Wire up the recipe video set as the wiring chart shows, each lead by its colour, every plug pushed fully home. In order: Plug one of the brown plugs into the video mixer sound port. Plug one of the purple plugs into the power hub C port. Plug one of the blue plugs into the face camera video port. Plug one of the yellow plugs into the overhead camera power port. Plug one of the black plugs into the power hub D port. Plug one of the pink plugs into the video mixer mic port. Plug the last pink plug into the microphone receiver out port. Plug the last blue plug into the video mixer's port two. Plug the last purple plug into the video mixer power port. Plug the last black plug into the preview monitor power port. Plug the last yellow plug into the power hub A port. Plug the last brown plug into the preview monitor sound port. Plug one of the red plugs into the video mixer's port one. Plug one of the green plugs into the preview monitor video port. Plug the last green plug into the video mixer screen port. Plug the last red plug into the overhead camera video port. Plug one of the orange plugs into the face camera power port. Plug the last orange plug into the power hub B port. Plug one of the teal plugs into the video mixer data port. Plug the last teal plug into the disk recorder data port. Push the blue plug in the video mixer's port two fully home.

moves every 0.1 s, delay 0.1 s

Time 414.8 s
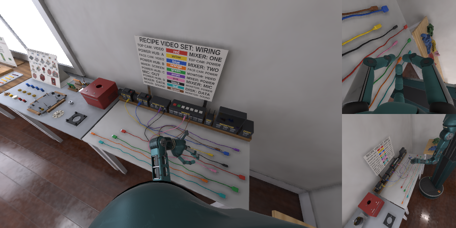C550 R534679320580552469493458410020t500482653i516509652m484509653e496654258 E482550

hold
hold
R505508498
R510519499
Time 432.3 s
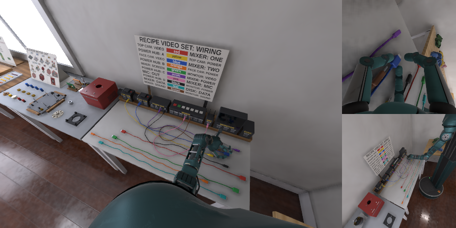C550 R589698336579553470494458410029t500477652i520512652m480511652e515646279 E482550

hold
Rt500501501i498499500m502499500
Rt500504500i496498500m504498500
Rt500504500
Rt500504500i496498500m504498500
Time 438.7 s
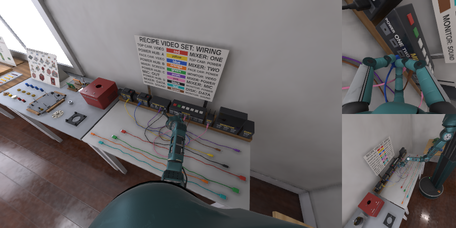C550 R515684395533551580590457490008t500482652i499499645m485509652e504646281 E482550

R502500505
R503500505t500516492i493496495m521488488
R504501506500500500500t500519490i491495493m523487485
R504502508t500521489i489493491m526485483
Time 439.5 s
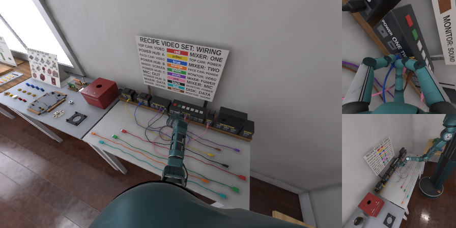C550 R517684398533551579590458490008t500483652i498499644m485509651e505645286 E482550

R507502513
R506502511
hold
hold
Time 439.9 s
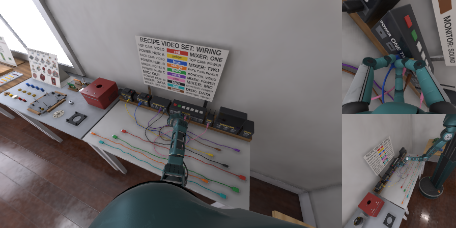C550 R517684400533552579590457490008t500483651i498499644m485509651e505644288 E482550

R502501505
R499500500t500517491i491495493m521488487
R499500499t500506497i497498497m508496496
R499500499t500499500i500500499m499500500
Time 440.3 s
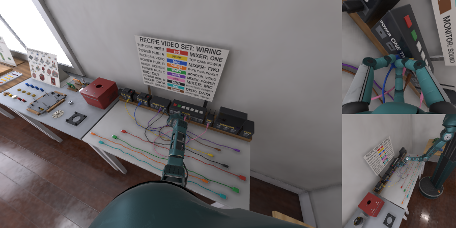C550 R517684398533551579590457490008t500483652i498499644m485509651e504645285 E482550

Rt500499500i501501500
Rt500499500i502501500m499501500
hold
Rm500500499
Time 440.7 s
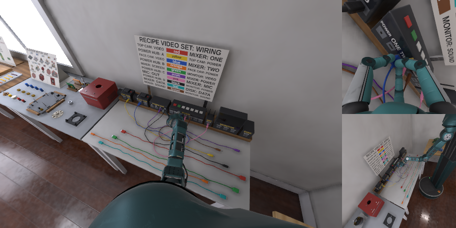C550 R516684398533551580590457490011t500480652i499499644m483510652e504645285 E482550

hold
R499500499
R498498497
R498495494
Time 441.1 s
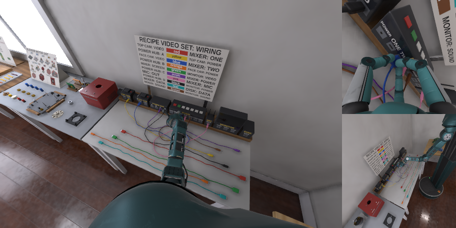C550 R516683398533551580590457490010t500480652i500500644m482510652e504645284 E482550

R496490491
R495485490t500498499i501501500m500500499
R494480488t500499500i506503503m499500500
R497479487500501500500t500501501i516509509m500500502
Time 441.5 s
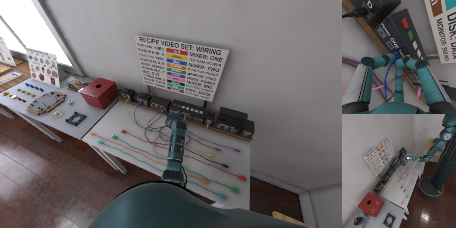C550 R514678394533551580590457490011t500479651i500500644m483510651e503647281 E482550

R507486486500506500500t500501500i511507507m501500500
R519495485500511500500t500508496i499499499m511494495
R528500482500515500500t500501500i504502501m501500500
R533501479500517499500t500506498i495497497m507496497
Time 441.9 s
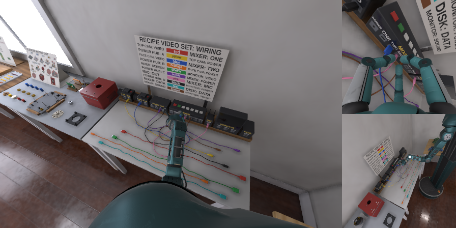C550 R520674387541551575588458481011t500484650i509505649m487507650e503649276 E482550

R535501478500519499500t500510496i489494493m512493493
R535501478500519499500t500498502i506503503m497502502
R534502478500519499500
R534503477500519500500
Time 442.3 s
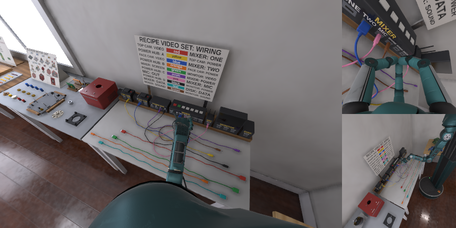C550 R535674378560551562580457458007t500486650i509505649m490506649e503651271 E482550

R535503478500519500500t500497501
R535503478500519499500
R534504478500519499500
R534505479500519499500
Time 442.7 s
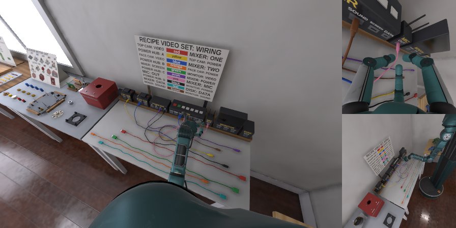C550 R551676367575550542564457437020t500482652i516509653m484509652e504651269 E482550

R534506480500518499500
R534507480500518500500
R534509481500519500500
R534511483500519500500
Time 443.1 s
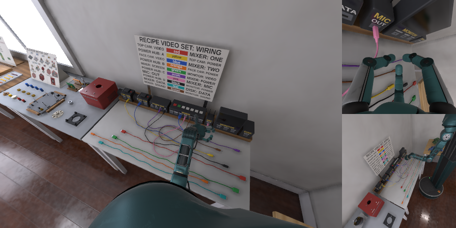C550 R566678358584550520545457422021t500481652i516509653m484509652e506651269 E482550

R533514485500519500500
R533517487500519500500
R533519489500518500500
R532519490500518501500
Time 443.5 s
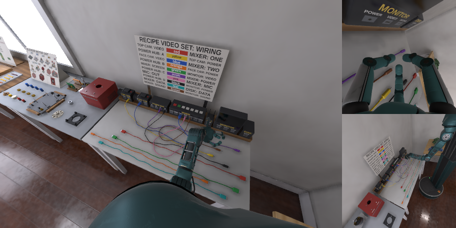C550 R581685351586550496521456412021t500481652i516509653m484509652e510649275 E482550

R528517491500516501500
R522514493500512501500
R515509496500508501500
R509505497500505501500
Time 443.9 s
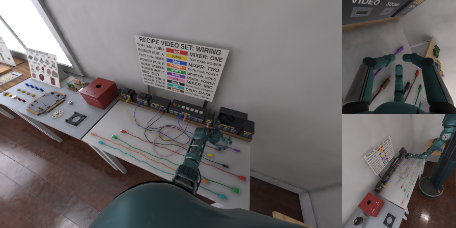C550 R592692347583551477502456410021t500481652i516509653m484509652e516643284 E482550

R504502498
R501501499500501500500
hold
hold
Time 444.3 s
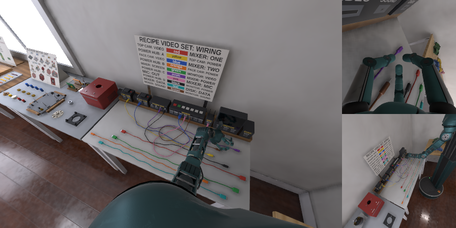C550 R594693346582551474499456410021t500481652i516509653m484509652e519641287 E482550

hold
R512503496
R524505492
R529506490501500500500
R527507491
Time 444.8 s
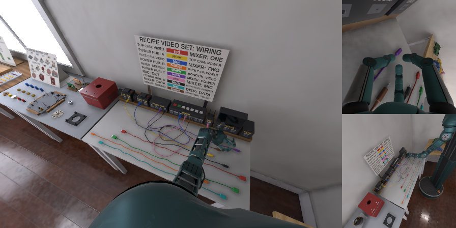C550 R599694345582551474499456410021t500481652i516509653m484509652e522640287 E482550

R520508494
R512509497
R505509498
R501507499
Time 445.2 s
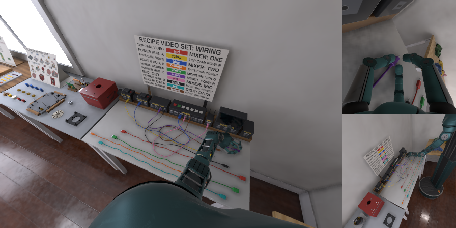C550 R607697342582552475499457410021t500481652i516509653m484509652e526637288 E482550

R500505500
hold
hold
R500504499500501501500
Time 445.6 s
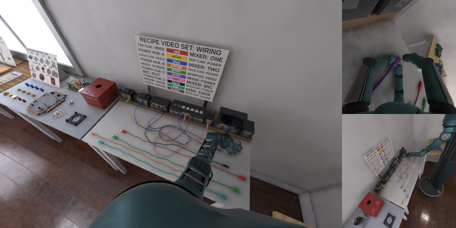C550 R608699343582551475499457410020t500482652i516509653m484509652e528636290 E482550

Rt500504501i495497500m503498501
hold
Rt500504500i495497499m503498500
Rt500501499i498499499m501499499
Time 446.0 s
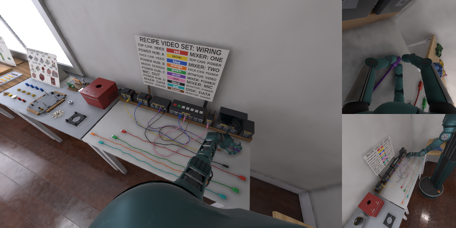C550 R608699342582552474499457410014t500485653i513508653m487508652e528636290 E482550

Rt500509495i489494493m511493493
Rt500518490i479488486m521488486
Rt500523487i475486481m527484480
Rt500522487i484491487
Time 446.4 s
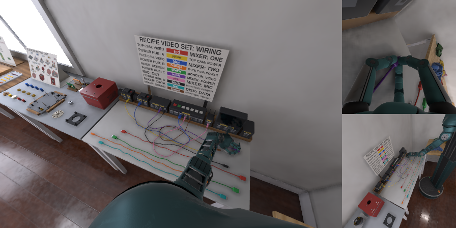C550 R608699342582552474499457410003t500487652i502501647m488507651e528636290 E482550

Ri485491488
R499502500
R499500500
R499496500
R499490500
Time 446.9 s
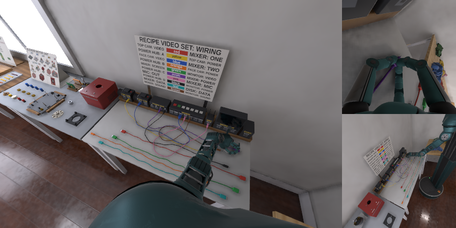C550 R608699342582552474499457410002t500487652i501501646m489507651e528636290 E482550

R499485500t500516491i492495494m520488487
R499486500t500515492i494496496m518489489
Rm518488488
Rm518488488
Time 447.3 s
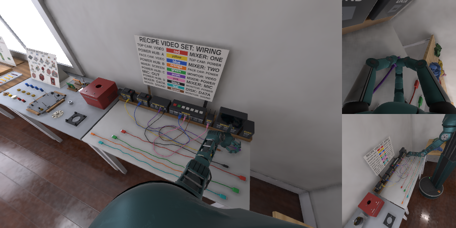C550 R608694342582552474499457410002t500487652i501501646m488507651e526638287 E482550

Ri493496495m518488487
Rm518488487
R496495501500498499500m518488487
R490487501500495498500m518488488
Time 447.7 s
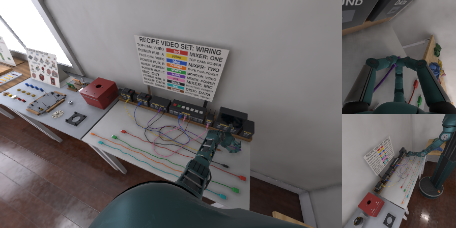C550 R607694342581552474499457410002t500487652i501501646m488507651e526638287 E482550

R481479502500491497500m518487488
R473471503501488496500m518487488
R466469505501485496500t499518490i491495493m520486485
R459471509501482497500t499520488i488493491m523484483
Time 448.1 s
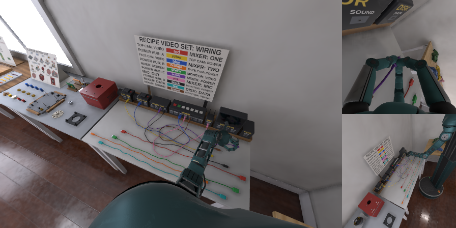C550 R600685343586549485508458410002t500487652i501501646m488507651e519645279 E482550

R454476513500482497500t499522487i486492489m525483480
R452481517500482498500t499522487m525483480
R451487520500482499500t499522487m525483480
R451491521500482499500m525483480
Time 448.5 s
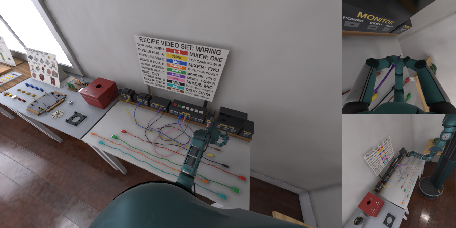C550 R581674349588546509531458415001t500488652i501500646m488507651e509651269 E482550

R451493522500483499500m525482480
R450495522500483500500m525482480
R450497523500483500500m525482480
R451498523500483500500t499522486m525482480
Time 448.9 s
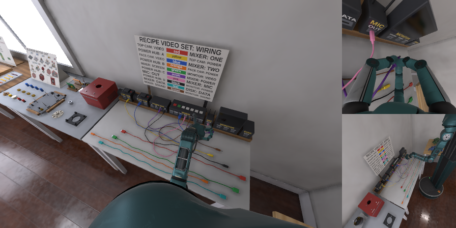C550 R559671359583545532551458425001t500488652i501500646m489507651e504652265 E482550

R452498524500483500500t499522486m525482480
R452499524499482500500t499519489i489494492m522483483
R452500524499482500500t499517490i492495494m519484485
R452502525500482501500t499519489i489494492m522483483
